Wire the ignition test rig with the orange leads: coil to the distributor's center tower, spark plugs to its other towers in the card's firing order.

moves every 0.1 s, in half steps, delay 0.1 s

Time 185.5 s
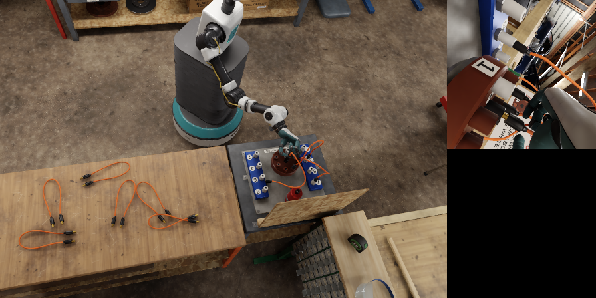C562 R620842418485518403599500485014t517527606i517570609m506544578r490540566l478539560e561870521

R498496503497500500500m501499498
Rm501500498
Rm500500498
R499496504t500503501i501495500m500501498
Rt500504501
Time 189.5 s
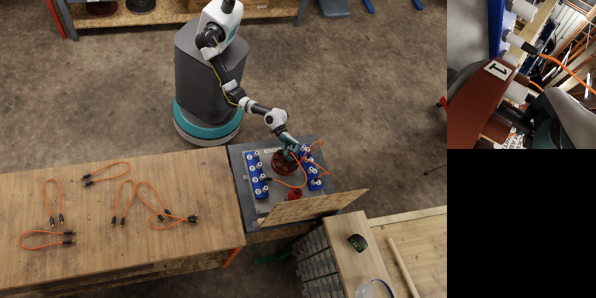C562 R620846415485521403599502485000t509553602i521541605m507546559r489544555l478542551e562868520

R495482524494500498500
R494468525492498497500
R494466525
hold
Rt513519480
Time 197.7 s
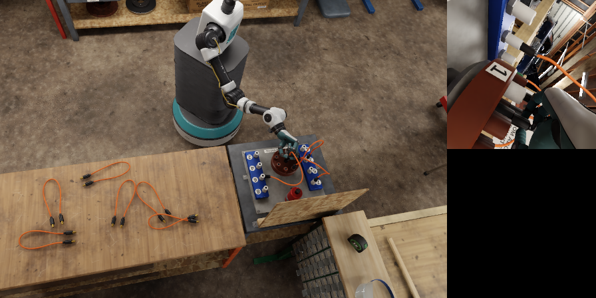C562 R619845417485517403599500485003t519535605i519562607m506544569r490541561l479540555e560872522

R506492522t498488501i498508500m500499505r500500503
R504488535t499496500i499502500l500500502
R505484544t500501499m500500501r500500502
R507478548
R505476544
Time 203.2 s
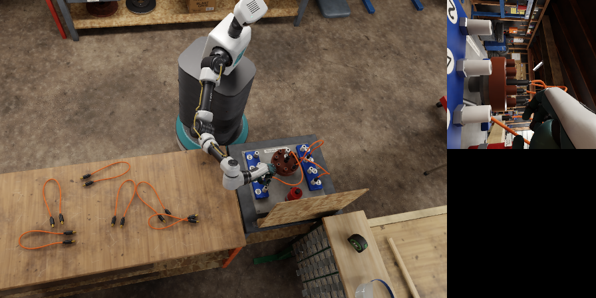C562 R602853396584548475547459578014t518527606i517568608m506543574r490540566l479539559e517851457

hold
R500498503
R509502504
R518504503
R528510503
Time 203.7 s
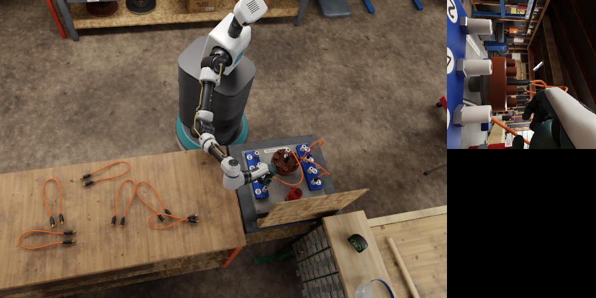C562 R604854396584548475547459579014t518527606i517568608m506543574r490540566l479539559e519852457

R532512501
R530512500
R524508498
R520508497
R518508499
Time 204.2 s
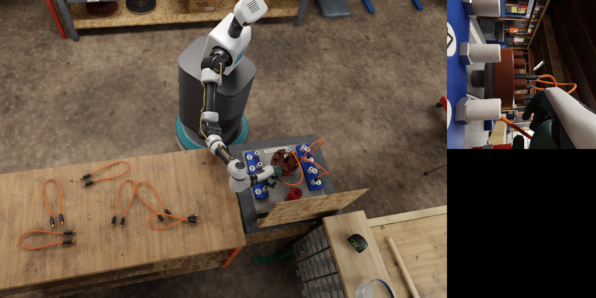C562 R610857395584548475547459578014t518527606i517568608m506543574r490540566l479539559e526853457

R514504501
R512502501
hold
R502498504
hold
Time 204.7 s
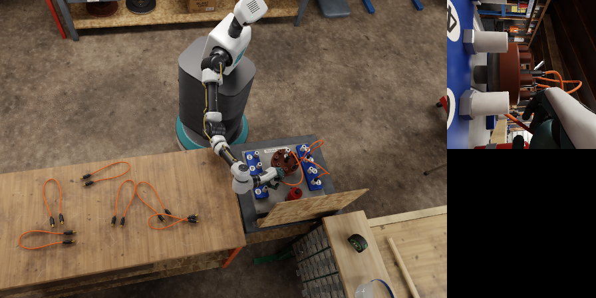C562 R614859394584548475547459578014t518527606i517568608m506543574r490540566l479539559e531853457

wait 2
Rt500505500i501495500
hold
Ri501495500
Ri500495500
Ri500495500
Rt500501500i501495500
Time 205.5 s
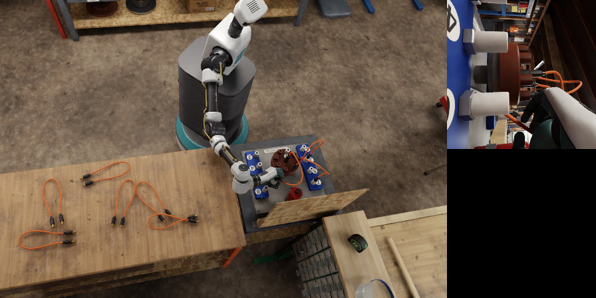C562 R614859394584548475547459578006t518532606i518562608m506543574r490540566l479539559e531853457

Rt500503500i501495500
Rt500504500i501495500
Rt500504500i500495500
Rt500503500i500495500
Rt500503500i501495499
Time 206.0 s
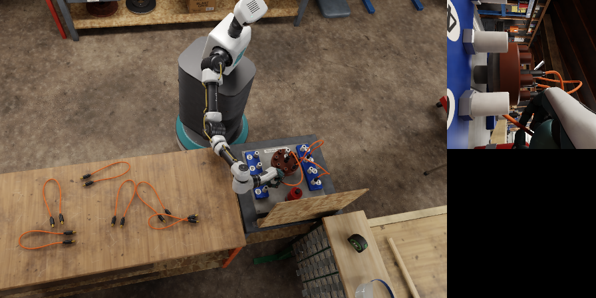C562 R614859394584548475547459578000t518535607i519554608m506543574r490540566l479539559e531853457

Rt500504499i501494498
Rt500502498i501496498
Rt500507496i501492495m500500498r500500498l500500498
Rt501512493i502488492m500500497r500500497
Rt502513492i503487491m500500497l501500497
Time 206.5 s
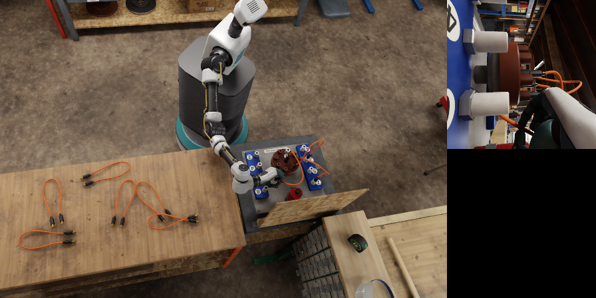C562 R614859394584548475547459578000t518535607i519553609m506543574r490540566l479539559e531853457

Rt501513493m500500497r500500497
Rm500500497r500500497l501501497
Rm500500497r500500497
Rm500500497r500500497l500500498
Rm500500497r500500497l500500498
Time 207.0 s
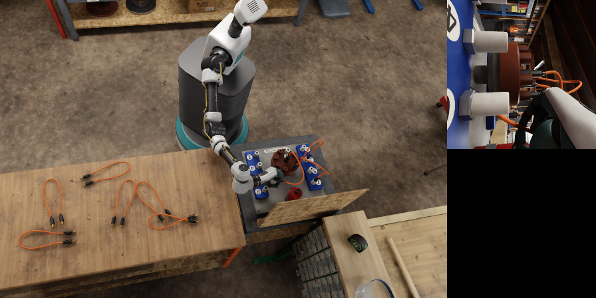C562 R614859394584548475547459578000t518536606i519552608m507544569r490540561l479540555e531853457

Rm500500497l500500498
R499488504m500500497r500501498l500501498
R499476504m500500497
R498460503m500501498r500501499l500501499
R496450505r499501499l500501499
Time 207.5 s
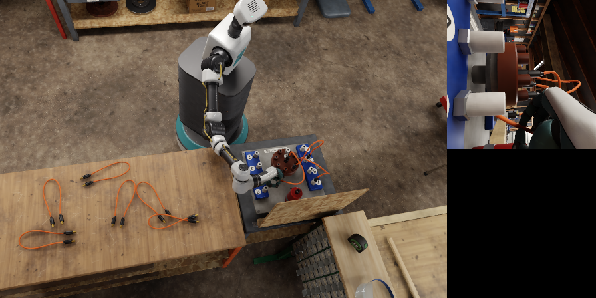C562 R614857394584548475547459578000t518536606i519552608m507544564r490541557l479541552e531852457

R496444505m500501499
R499442504r499501499
R499440504r500501499
R499440504r500502499
R498444506500498500500
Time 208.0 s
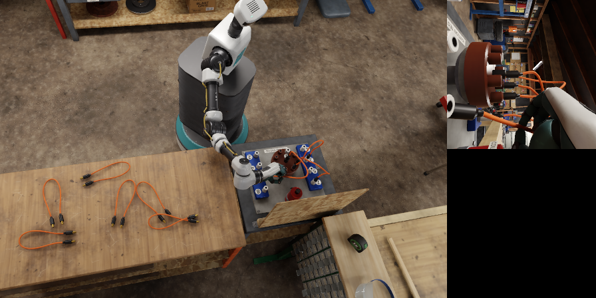C562 R614844395584548475547459579000t518536606i519552608m507545563r490542556l478542551e532848456

R498448513
R493462527500496500500
R487478545500492500500
R482492559500486500500
R482498566500484500500
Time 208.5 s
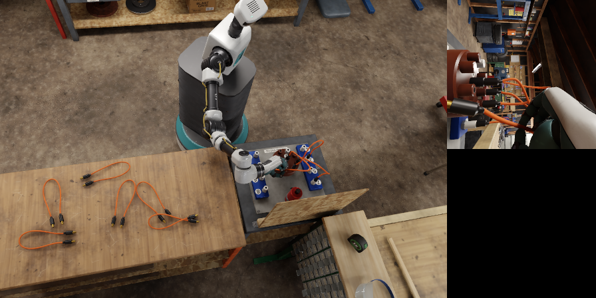C562 R612834399585548478544459580000t518536606i519552608m507545563r490543556l478542551e530846455

R480498567498484499500
R480498567500486500500
R480498567500486500500
R483498567500484500500
R483498567500484500500
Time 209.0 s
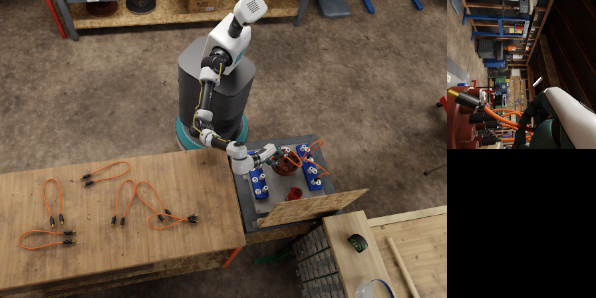C562 R607835416587548488534460585000t518536606i519552608m507545563r490543556l478542551e515849457

R482498566500484500500
R482498566500486500500
R482498566500486500500
R482498561500486500500
R485496551500488500500
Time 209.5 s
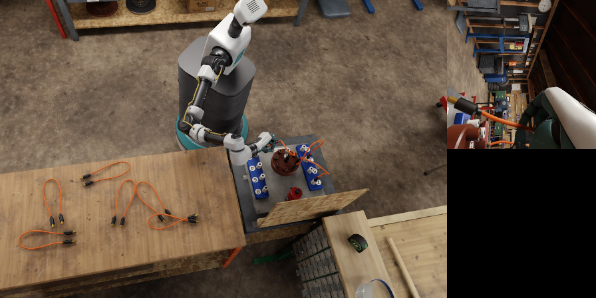C562 R603835433588548499523460589000t518536606i519552608m507545563r490543556l478542551e501844459

R490496535500492500500
R495498516
hold
hold
R499496504500498500500
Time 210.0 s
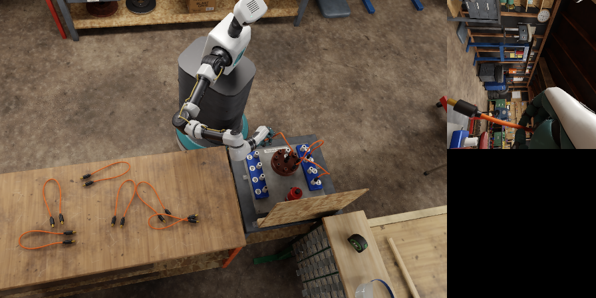C562 R601835440588548505517460590000t518536606i519552608m507545563r490543556l478542551e496840460

hold
hold
hold
R505510506500496500500
R512526514500492500500
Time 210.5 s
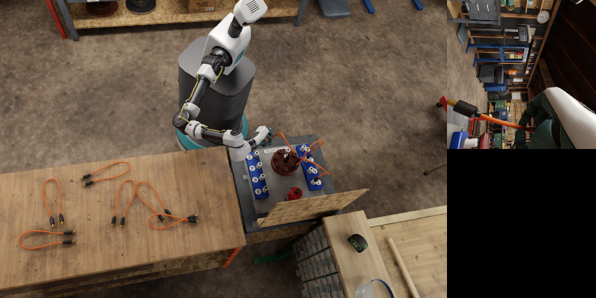C562 R601835440588548505516460590000t518536606i519552608m507545563r490543556l478542551e496840460

R519544521500488500500
R522552524500484500500
R524554525500482500500
R522552524500484500500
R516548519500488500500
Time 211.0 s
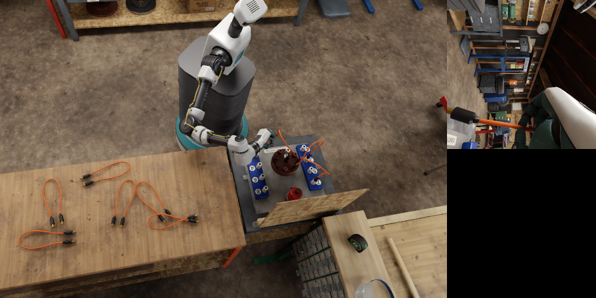C562 R606847445586548516506460591000t518536606i519552608m507545563r490543556l478542551e505852460

R506538512
R501526506
R499518504
R500510503
R500502503
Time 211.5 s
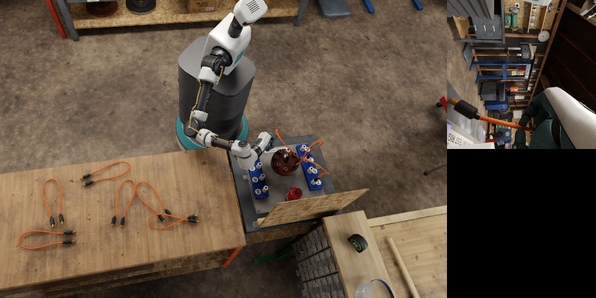C562 R608857447586548520501459591000t518536606i519552608m507545563r490543556l478542551e509859462

hold
hold
Rt500510495i502490494m500500501r500500501
R498496503499498502500t500502498i500501497m500500502r500499502l501498502
Rt499492500i498513499m500499506r500499505l500499505
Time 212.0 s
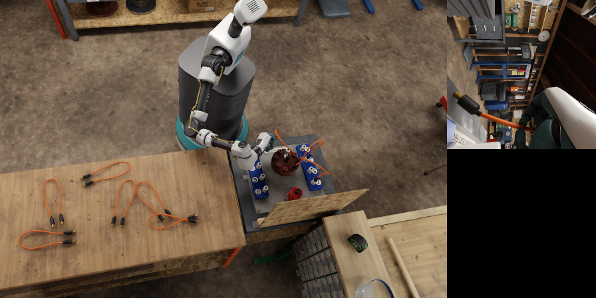C562 R608857447585548520501459591000t518536606i519552608m507545563r490543556l478542551e509859462

R500496503t499488501i498517500m500497509r500498505l500498505
Rt499487502i498516501m500499505r500499504
Rt500494501i499507501m499500506l500500502
Rr500500502l501500502
R498494503i500499500r500500502
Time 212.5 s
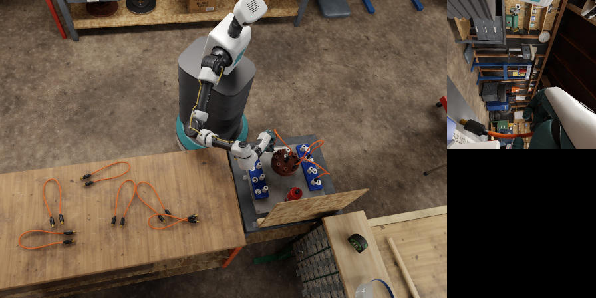C562 R608857447585548521501460592018t517524607i517570608m506543573r490541562l478539557e510859462

R492492501r500500502l500500502
R486488499r500500502l500500502
R477482498
R471480496r500499501
R464474496r500499501
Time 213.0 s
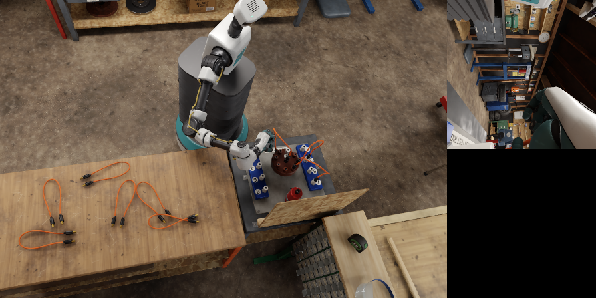C562 R604855447585548521501460592017t517524607i517570608m506543574r490541565l478539560e505855461

R462470495
R466470495
R475478497
R486486499
hold
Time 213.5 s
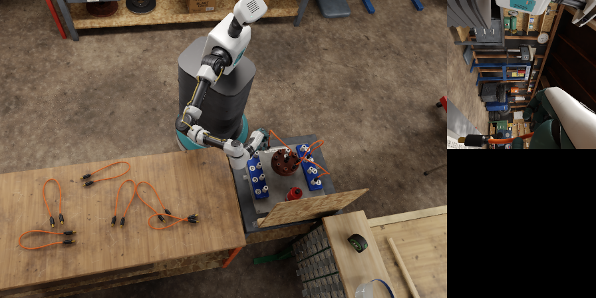C562 R597850445585548521501460592017t517524607i517570608m506543574r490540566l478539560e499847461

hold
hold
hold
hold
hold
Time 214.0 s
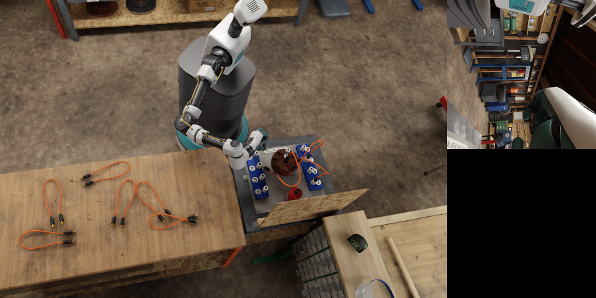C562 R596849445585548521501460592017t517524607i517570608m506543574r490540566l478539560e498847461

hold
hold
hold
hold
hold
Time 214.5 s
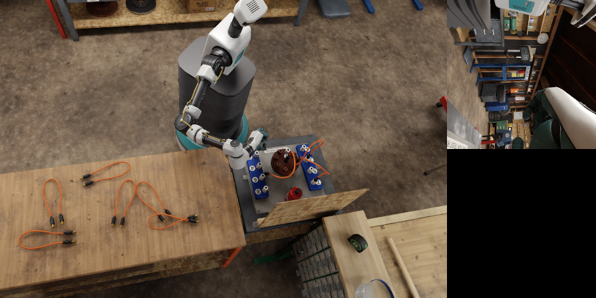C562 R596849445585548521501460592017t517524607i517570608m506543574r490540566l478539560e498847461

hold
hold
hold
hold
hold
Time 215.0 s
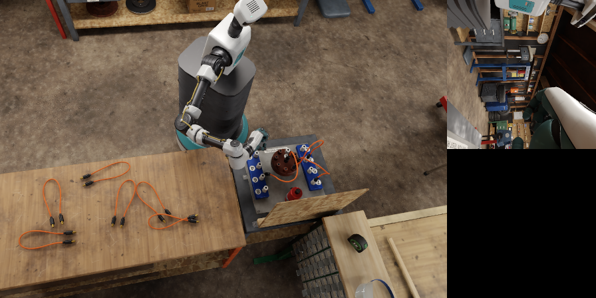C562 R596849445585548521501460592017t517524607i517570608m506543574r490540566l478539560e498847461

hold
hold
Rt500499501i500502503m500500501
Rt500493510i500511512m500502515
Rt500479517i502524517m499519539
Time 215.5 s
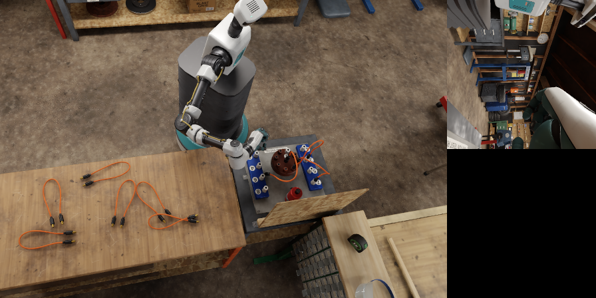C562 R596849445585548521501460592018t517524607i517570609m506543575r490540566l478539560e498847461

Rt500470515i503531512m499544547
Rt500472506i506523504m501556533
Rt498484500i506511499m502545512
Rt498493498m501524500
Rm500509499
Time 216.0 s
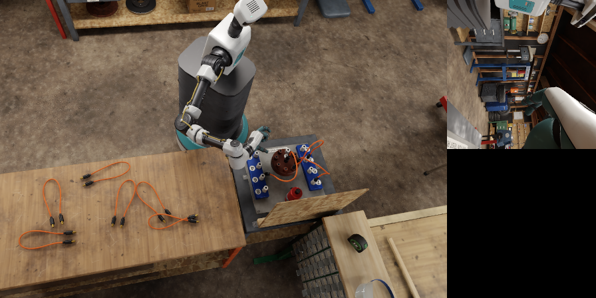C562 R596849445585548521501460592096t517490624i522605624m506597626r490540566l478539560e498847461

hold
hold
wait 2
B502501496
B509504487
B518509475
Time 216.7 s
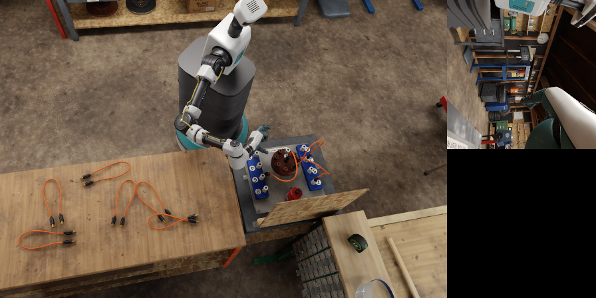C562 R596849444585548520501460592096t516488623i524605625m506606625r490540566l478539560e498847461

B527513462
B534516452
B540518442
B545520436
B548521432
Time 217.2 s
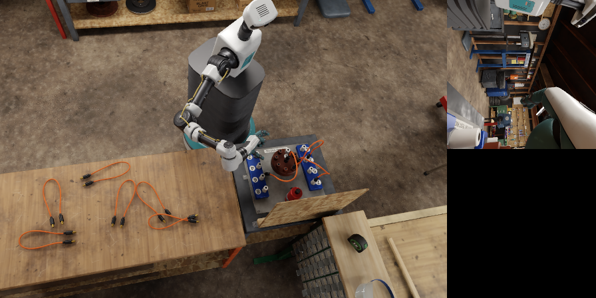C562 R591849435587548508514460590096t516488623i524605625m506606625r490540566l478539560e497847465

B548521432
B547521433
B544519438
B539517445
B532515453
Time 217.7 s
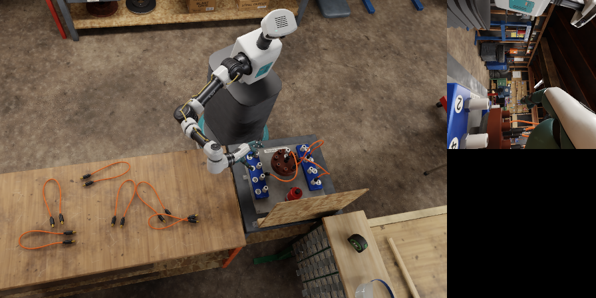C562 R581849420586548486536460584096t516488623i524605625m506606625r490540566l478539560e497847473

B525512463
B517508475
B507503489
hold
hold
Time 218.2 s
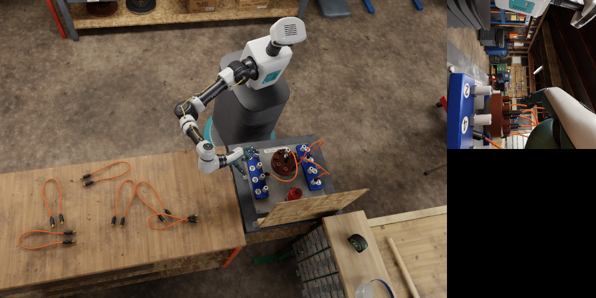C562 R574849414584548476546460579096t516488623i524605625m506606625r490540566l478539560e496846477

hold
hold
hold
hold
hold
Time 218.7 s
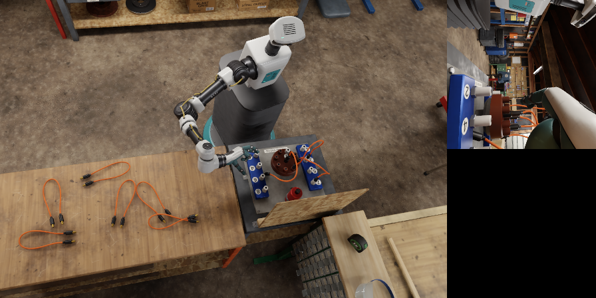C562 R574849414584548476546460579096t516488623i524605625m506606625r490540566l478539560e497847477

hold
hold
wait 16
R514500491495506496500t499507502i500496501m500496500
R528504476491514491500t499517502i500488501m500488500
R544508460485522487500i500489500m500488500
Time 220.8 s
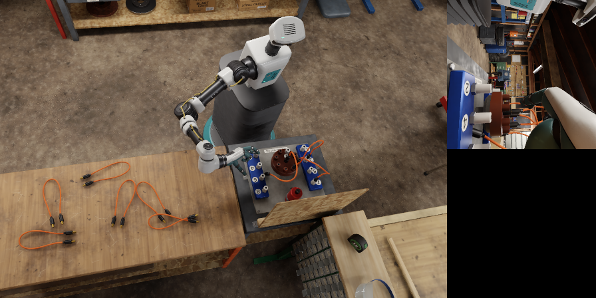C562 R575850412584546472548461579096t515491624i524601626m506604625r490540566l478539560e497847477

R551510451481528486500t500511500i500493499m500488500
R546510454482528487500t500508499i500492499m500488500
R533506465485522489500t500510500i500489500m500488500
R517502480t500512500i500489500m500488500
R506498495497504498500t500511500i500488500m500488500
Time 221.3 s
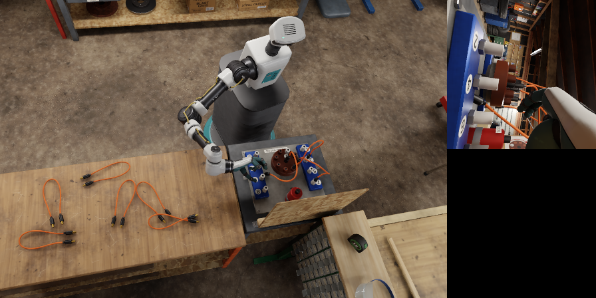C562 R586852400581532450559465573057t515511625i524584626m506584625r490540566l478539560e501855476

Rt500509500i500488500m500488500
Rt500499500i500499500m500499500
Rt501515497i499492499m500493498r500500499l501500499
Rt500504500i500496500m500497500r500500501l501500500
Rt500503500r500500501
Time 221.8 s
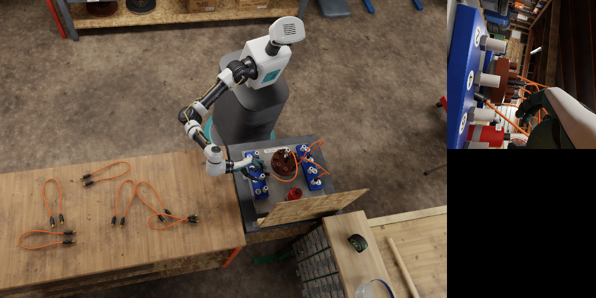C562 R586852400580532450559465573027t515527623i523570625m506570624r490540566l479539559e502856476

R502496504t501516496i499491498m500491498r500500499l500500499
R512498507503500500500t500499500i500501500m501500500r500500499l499500500
R526500509507500500500i500502501l500500501
R539500514509498501500i501505501r500500501l500500501
R547500517510498503500
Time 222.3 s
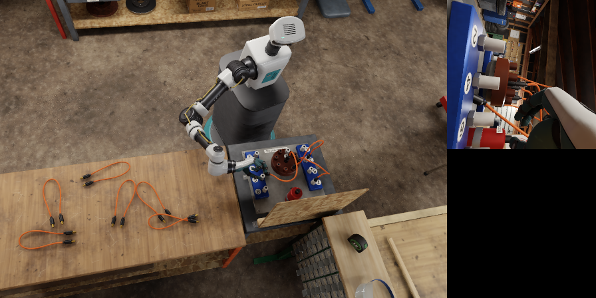C562 R589853401580534451559463571027t515527624i523569626m507569625r490540565l478539560e503858476

R548502515512498501500
R546504511510498500500
R536504504
R528506496502498501500
R523506492
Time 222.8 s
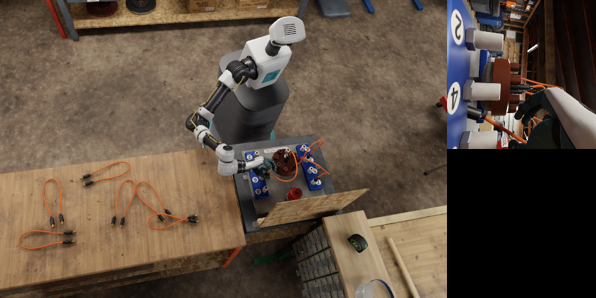C562 R601855403581538455558458570030t515525624i524570625m507569625r490540566l478539560e514867473

R521506491
R519504494
R515502496
R508500499
hold
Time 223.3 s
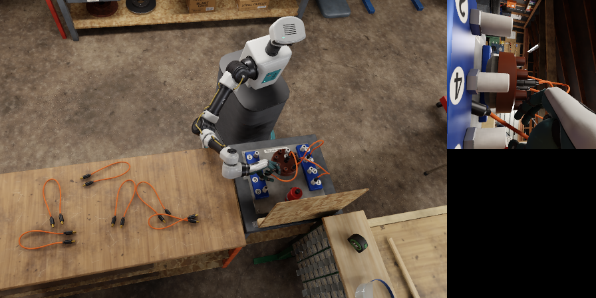C562 R605857401581538456558458570030t515525624i524570625m507569625r490540566l478539560e519871471

hold
Rt500505500i500495500m499495500
hold
Rt500505500i500495500m500495500
Rt500504500i500495500m500495500
Rt500503500i500495500m500495500
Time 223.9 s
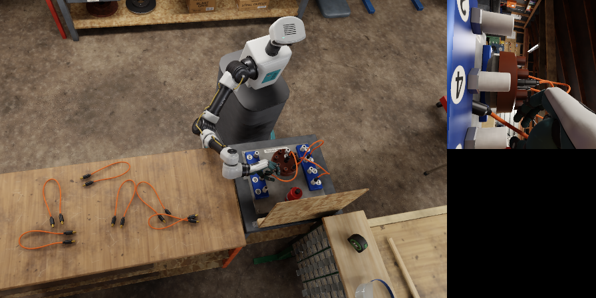C562 R605857401581538455558458570019t515530624i524564625m506564625r490540566l478539560e520871471

Rt500503500i500495500m500495500
Rt500504500i500494500m500495500
Rt500504500i500494500m500495500
Rt500504500i500494500m500495500
Rt500504500i500494500m500495500
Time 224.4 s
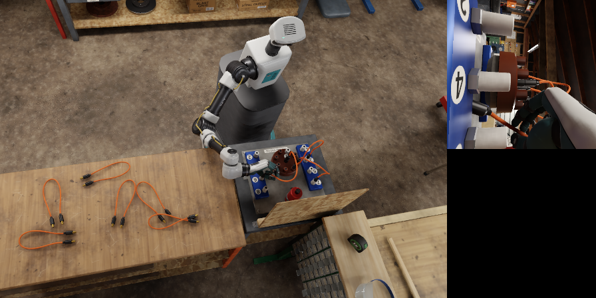C562 R605857401581538455558458570006t515535624i524556626m506556625r490540566l478539560e520871471

Rt500505500i500494499m500495500
Rt500506500i499493499m500494500
Rt500503499i499494498m500493499
Rt500508498i498496499m500495498
Rt501517494i497492497m499492495r500500498l501500498
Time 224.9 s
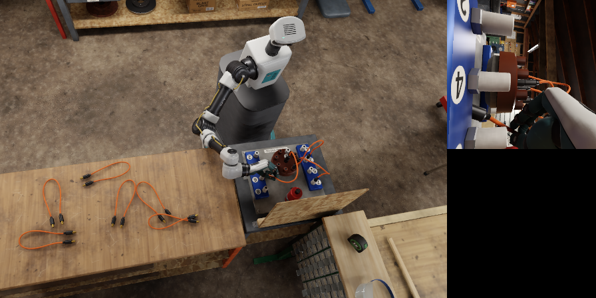C562 R605857401581538455558458570003t516534626i525551626m507552627r490540566l478539560e520871471

Rt502526491i496488495m498489493r500500497l501500497
Rt502528490i496486495m498488493
Rr500500497l501500497
Rr500500497
Rl500500498
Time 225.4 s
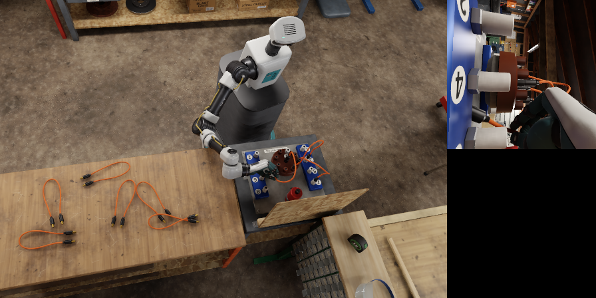C562 R605857401581538455558458570001t515536626i524551626m503552626r490540562l479539556e520871471

Rt502527489r500500497l500500498
Rl500500498
Rr500501497l500501498
Rl500501498
Rl500501498
Rr499501498
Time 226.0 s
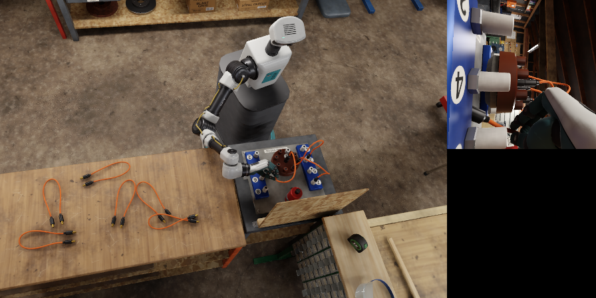C562 R605857401581538455558458570000t515536626i524551626m503552626r490541557l478541552e520871471

Rl500501499
Rr500501499
R500490503r500502499
R502478504
R503464502
R502452501
R501440498
